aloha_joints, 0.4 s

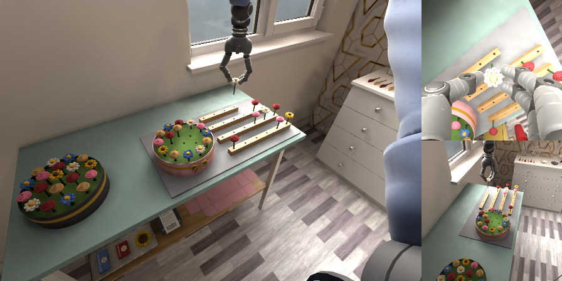R joints 122 34 -130 76 -76 30 -117, 910 -386 198, 1 0 -100, -44 -90 -1, 26, tips 0 -24 176, 15 24 178, -15 24 177. Torso joints 574. Base. Camera 137 -31 595, 70 -22 -68, -30 -96 0
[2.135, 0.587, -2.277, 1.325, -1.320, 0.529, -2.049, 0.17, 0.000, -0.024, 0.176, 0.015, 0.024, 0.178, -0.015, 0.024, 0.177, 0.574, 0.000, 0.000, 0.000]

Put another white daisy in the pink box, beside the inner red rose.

[2.189, 0.594, -2.212, 1.513, -1.337, 0.511, -1.875, 0.07, 0.000, -0.010, 0.171, 0.015, 0.011, 0.174, -0.015, 0.013, 0.174, 0.574, 0.000, 0.000, 0.000]
